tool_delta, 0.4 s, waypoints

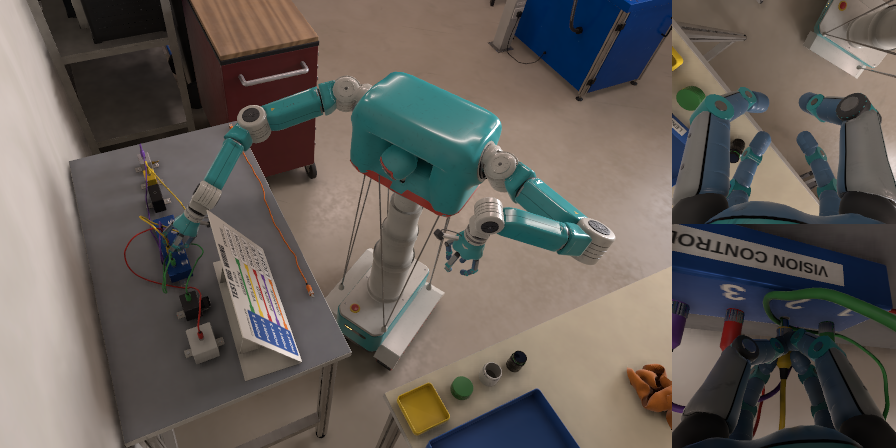R -437 1344 946, -54 74 -41, 6 -45 -89, 4, tips 0 -2 121, 6 0 123, 0 15 122, -15 0 121. L 395 1148 785, -13 99 1, -61 -9 79, 39, tips 0 26 123, 26 0 123, 0 -26 123, -26 0 123. Base. Camera 1419, 5 78 62, 100 -6 0

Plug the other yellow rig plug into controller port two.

R504497504500501500496t500522482i464500465m500466473r532500474 L500500500500500500501t500500500i500500500m500500500r500500500 B500500500
